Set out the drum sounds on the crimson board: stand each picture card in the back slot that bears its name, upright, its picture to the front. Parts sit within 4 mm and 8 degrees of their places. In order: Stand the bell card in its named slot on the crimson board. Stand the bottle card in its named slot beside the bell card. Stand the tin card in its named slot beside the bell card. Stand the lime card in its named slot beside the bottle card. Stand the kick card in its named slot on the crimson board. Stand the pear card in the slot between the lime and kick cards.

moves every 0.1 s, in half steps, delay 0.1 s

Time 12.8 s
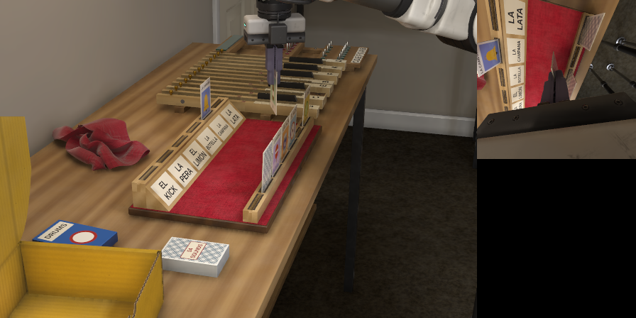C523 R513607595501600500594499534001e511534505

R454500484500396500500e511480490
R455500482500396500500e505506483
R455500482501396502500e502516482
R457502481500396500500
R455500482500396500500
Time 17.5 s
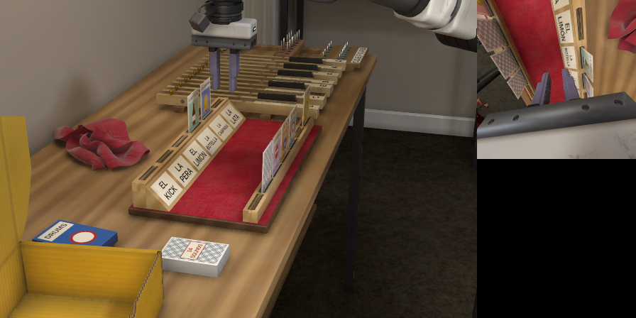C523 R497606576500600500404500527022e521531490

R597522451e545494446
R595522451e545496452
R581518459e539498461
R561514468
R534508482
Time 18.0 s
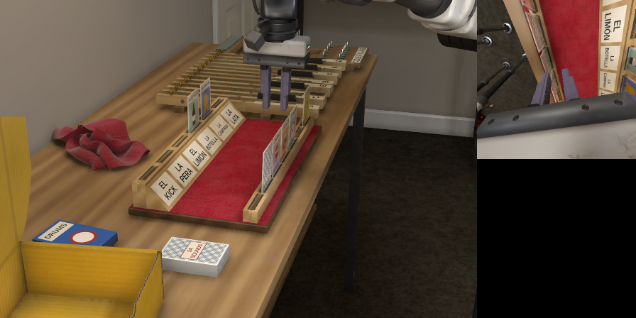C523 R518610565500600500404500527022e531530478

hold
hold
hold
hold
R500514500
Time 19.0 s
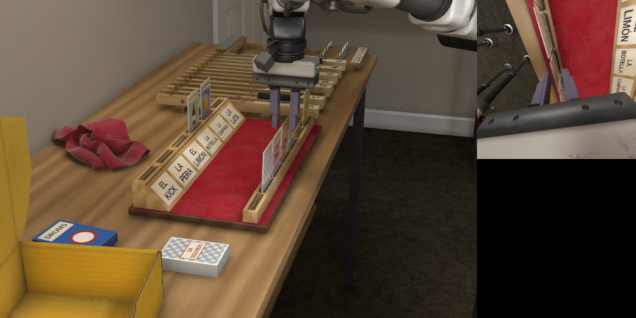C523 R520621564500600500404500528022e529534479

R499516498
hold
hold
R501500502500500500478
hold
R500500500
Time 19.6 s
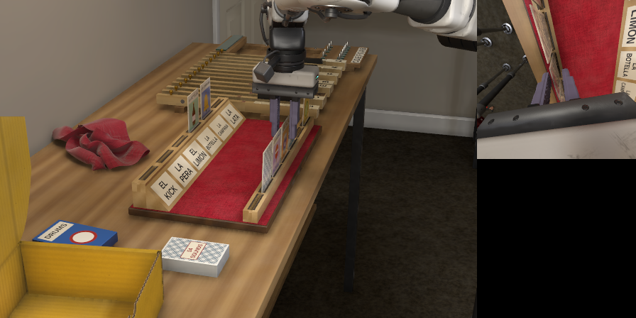C523 R520623564500600500404500528022e528535479

hold
hold
hold
hold
hold
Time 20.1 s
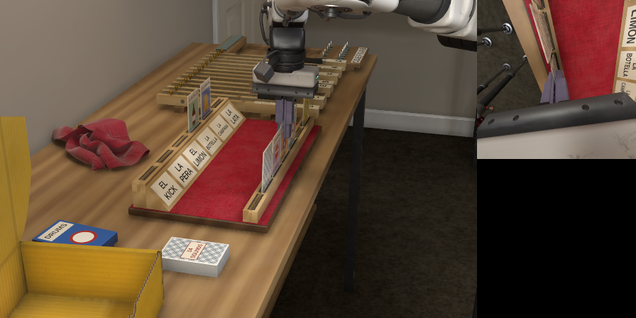C523 R520623564500600500404500528001e528535479

R500478500
R498456501
R492434503
R481430507
R462444518
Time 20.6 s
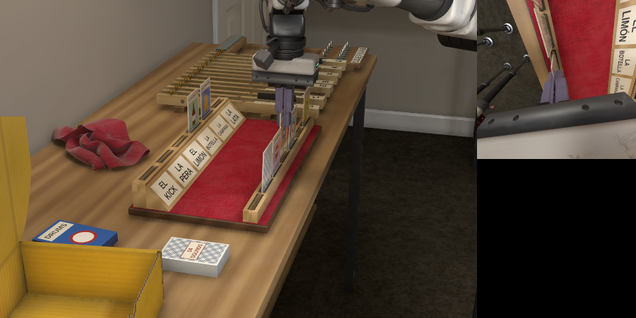C523 R519613564500600500404500528001e531529478

R446466532e473498531
R444484562e448506557
R450494588e433508581
R461498605
R466500608
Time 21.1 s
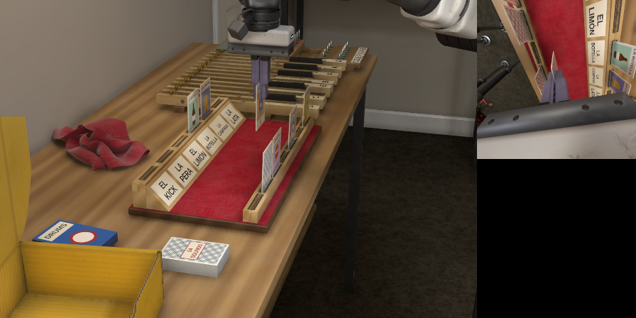C523 R507607578500600500404501528001e519530493

R470500608
R470500608
R471500610
R468502609
R459506601
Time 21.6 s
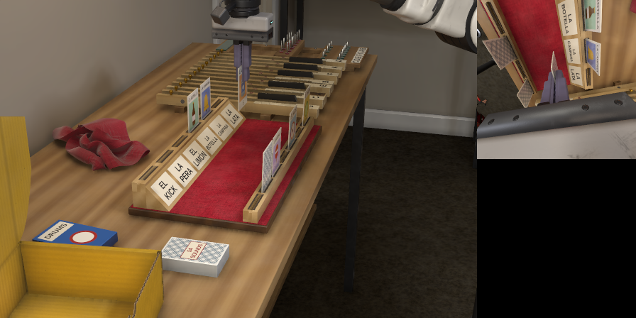C523 R499607605500600499404501528001e508532520

R450510588
R447514561
R451516536
R467512516
hold
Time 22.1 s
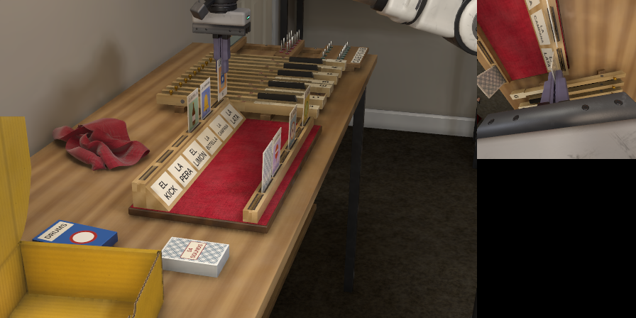C523 R488610622500600499404500528001e505537535

hold
hold
R499504498
R499510498502500499500
R501516497
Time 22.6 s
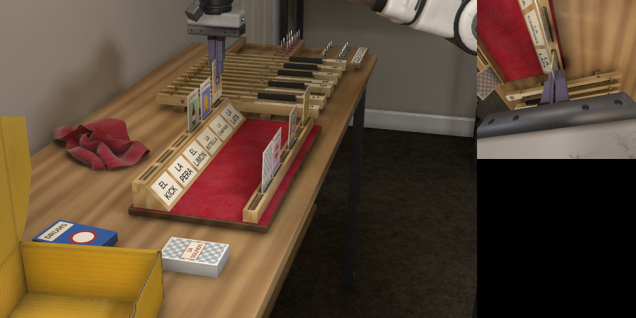C523 R487611622500600500404500528001e504537534

R501520497
R500522500e496518499
R500522500
R500518500
R500512500
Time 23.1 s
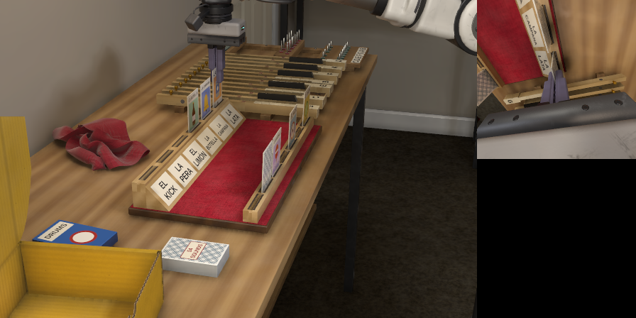C523 R487616622500600500404500528001e504541534

hold
hold
hold
R500500500500500500521
hold
hold
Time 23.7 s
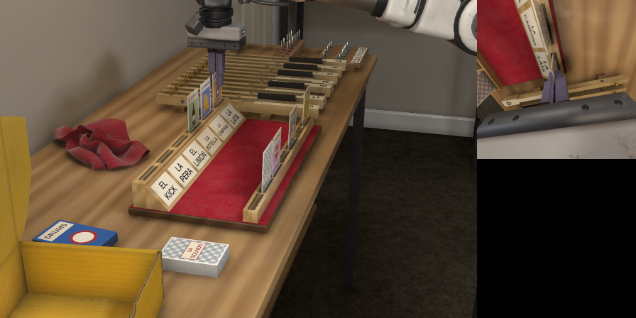C523 R487617622500600500404500528001e504541534

hold
hold
hold
hold
hold
R500474500
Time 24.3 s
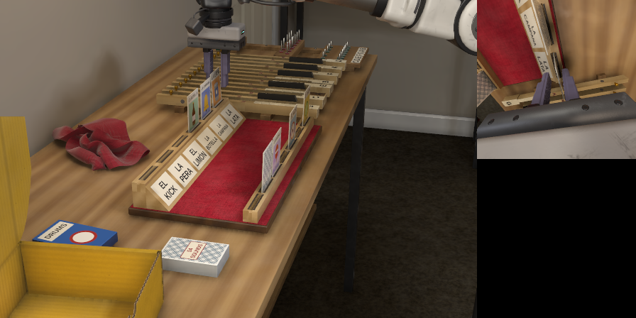C523 R487617622500600500404500528022e504541534

R502450499
R509430497500502500500
R519432493500510500500
R533454492500536500500
R545482488498562501500
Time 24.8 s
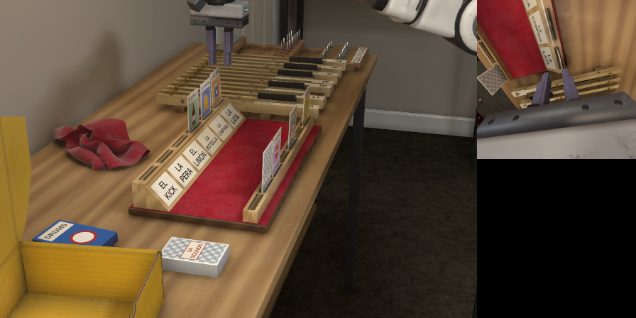C523 R491603621500600501407500537022e506534532

R545502488498580501500
R541506490500584500500
R537508491500586500500
R537508491500586500500
R537508491498586501500e495522491
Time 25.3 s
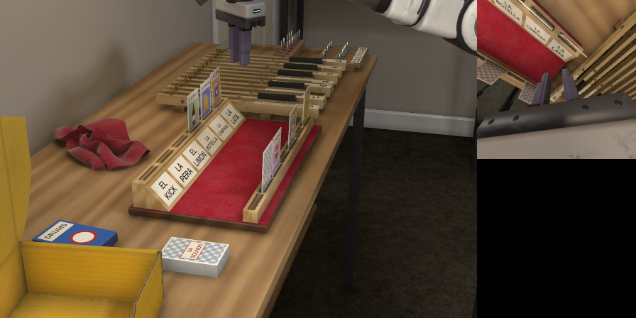C523 R501604619500600500454500589022e505536528

R536510489498584501500
R537510491500584500500
R537508491500586500500
R537508491500586500500
R536508489498586501500
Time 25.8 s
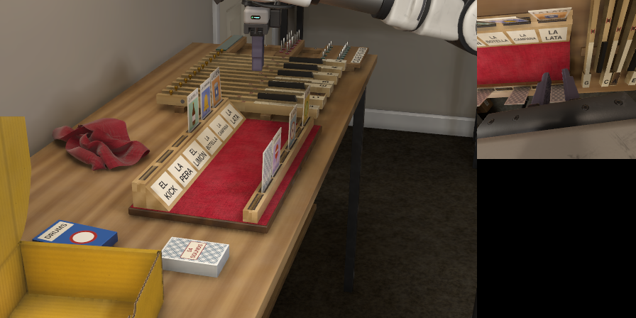C523 R510606616500600500526500597022e504541525

R536508489498586501500
R537508491500586500500
R535508492500584500500
R535508492500584500500e497522497
R537508491498586501500e496522499
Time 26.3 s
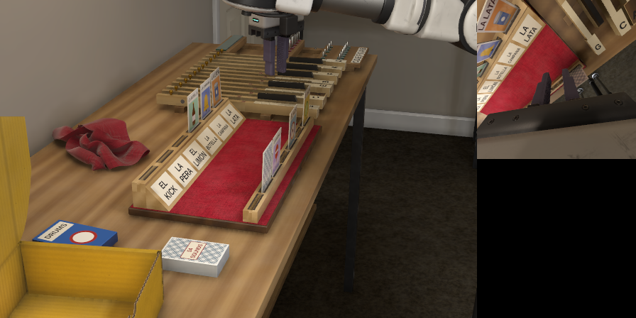C523 R519608614500600500584500554022e504545524

R539508490498586501500
R537506491500586500500
R539508490499584498500
R545510488500572500500
R547510488498556501500
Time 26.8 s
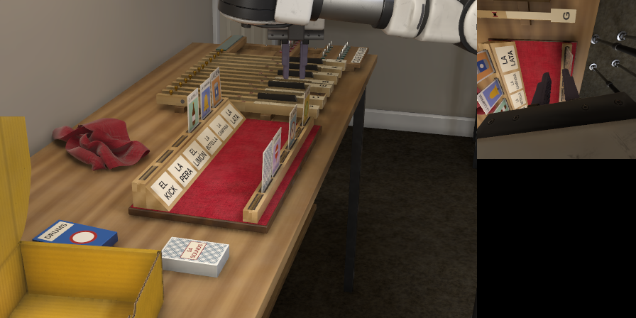C523 R529610611500600500599500486022e503549524

R533508492500530500500
R514504497500512500500
hold
hold
hold
R500512500499498498500
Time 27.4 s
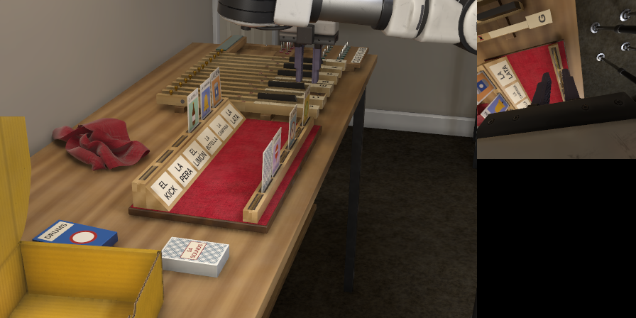C523 R534611610500600500596500472022e503549524

R499528503
R499544503
R500548500
R499542498
R500530500
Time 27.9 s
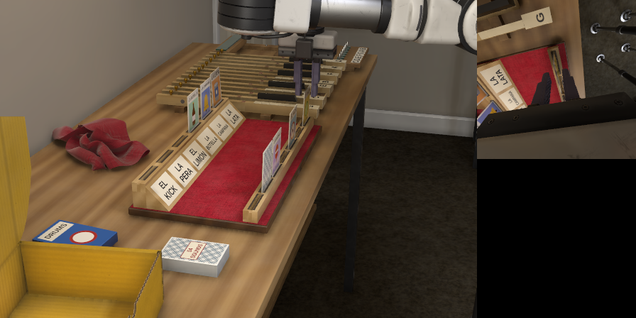C523 R533620610501600500596499473022e502554525

R501516502
R500506500
hold
R500500500500500500478
R500500500
hold
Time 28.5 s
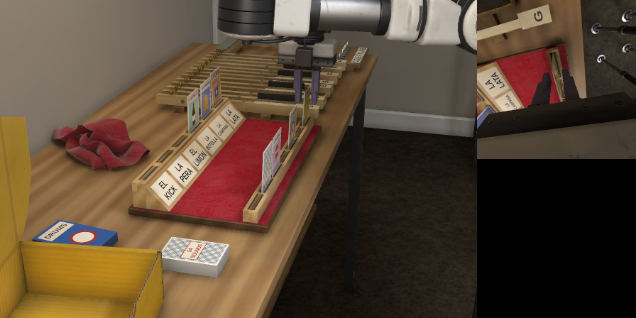C523 R533622610501600500596499473022e502555525

hold
hold
hold
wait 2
R500480500
R500458500
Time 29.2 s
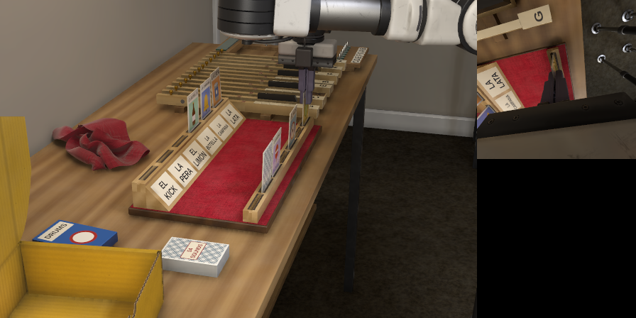C523 R533621610500600500596500473001e502554525

R492436503e503474497
R482430504e504474494
R459444504
R439466500
R424484478
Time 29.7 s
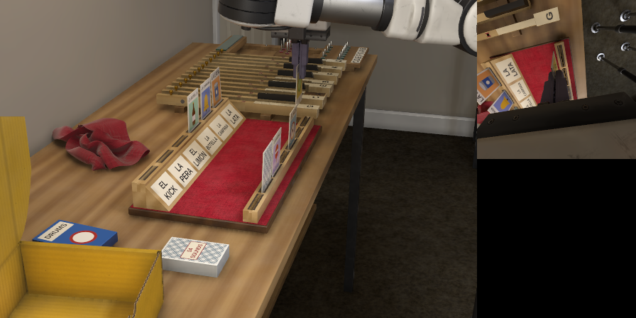C523 R526608611501600500596499473001e503549523

R419494450
R419498427
R423500419
R424500419498500501500
R426502418
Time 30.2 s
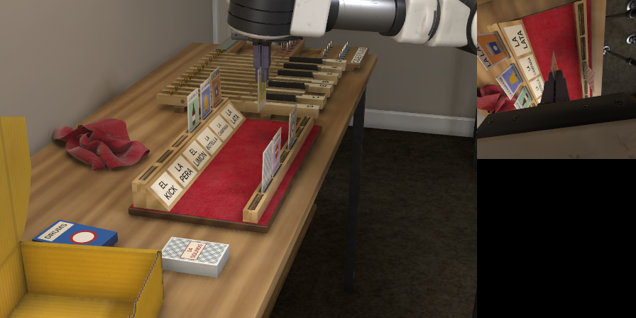C523 R507607595501600500596499473001e508550504

R426502418
R426500418
R426500418
R425500420
R420506431
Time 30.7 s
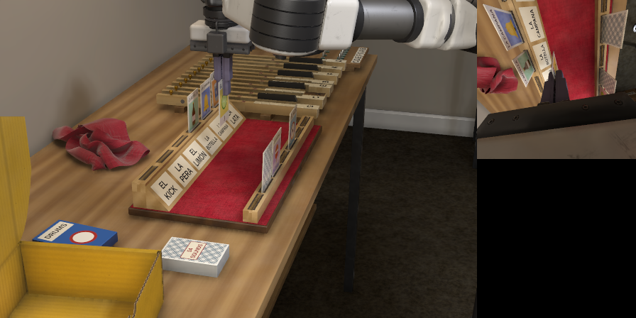C523 R488607575501600500596499473001e516552489

R417510445
R425516469
R441514489
R467510503
R486504503
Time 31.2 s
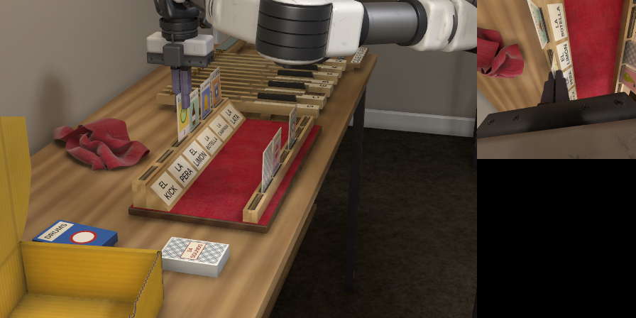C523 R472610568501600500596499473001e516554489

hold
hold
hold
R499504503
R499510504
R499516504
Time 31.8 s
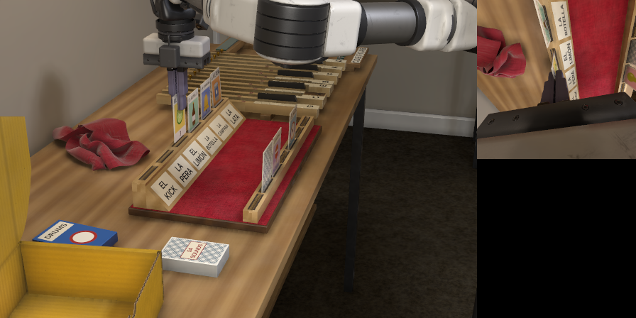C523 R471611568501600500596499473001e516554489

R499520503
R501522502e499518498
R501522502
R500518500
R500514500
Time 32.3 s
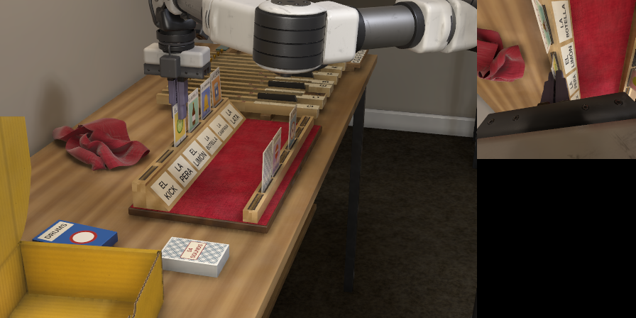C523 R471616569500600500596500472001e515557489

hold
hold
R500504500500500500521
hold
hold
hold
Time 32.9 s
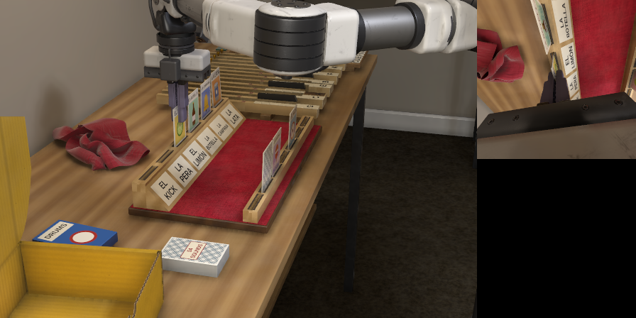C523 R471617569500600500596500472016e515558489

hold
hold
hold
hold
R500474500
R502448499
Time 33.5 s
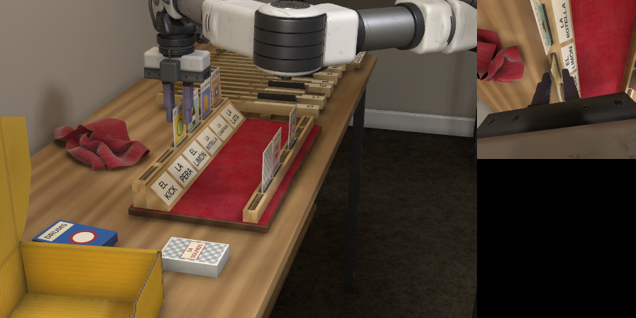C523 R471616569500600500596500472022e515557489

R510430503
R523432505
R551456512
R578486517
R601510522
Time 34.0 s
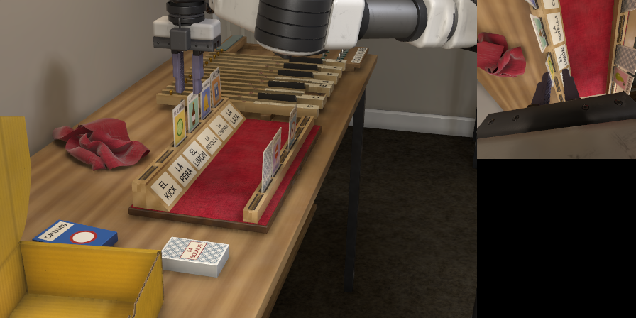C523 R480603571500600500596500473022e517550488

R610518523500500500500
R615522525
R615522525e501510496
R615522525
R612522524
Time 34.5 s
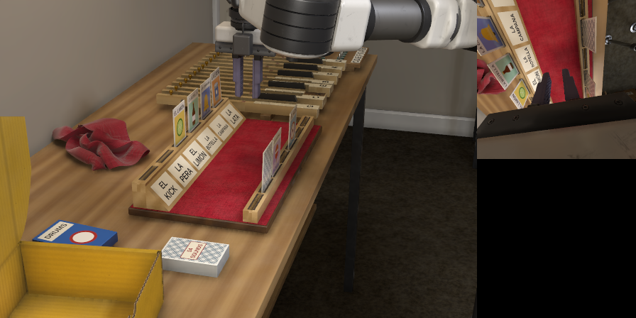C523 R509608576500600500596500473022e518551486

R597518521
R576514516
R541508509
R516504503
hold
